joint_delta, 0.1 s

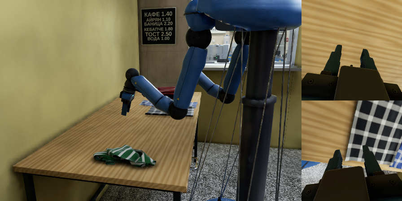R joints -6 8 119 0 -112 -54, 499 -170 949, 25 3 -97, 84 -51 20, 48. L joints 15 10 117 0 -112 20, 499 329 954, 25 7 -97, 56 -83 8, 44. Torso joints 696. Base. Camera -596 1137 1359, 71 -66 -25, -68 -73 -2

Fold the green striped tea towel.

R500499503500500500500 L500499503500499500500 B479527570
